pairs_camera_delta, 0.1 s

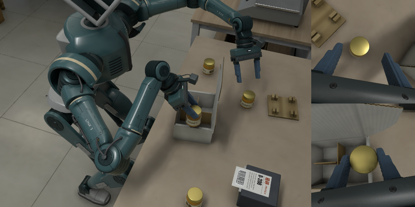R 131 20 1130, 60 58 55, -5 72 -70, 48. L 366 -103 1308, 17 96 21, -95 21 -23, 71. Base. Camera 1001, 1 -69 -72

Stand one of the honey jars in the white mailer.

R: position x=+7 y=-42 z=+37 rotation rx=+0.0 ry=+2.6 rz=+2.4 grip=-10 | L: position x=+4 y=+4 z=-5 rotation rx=+0.2 ry=+0.8 rz=+0.3 | base forward=+0 left=+0 turn_left=+0.0
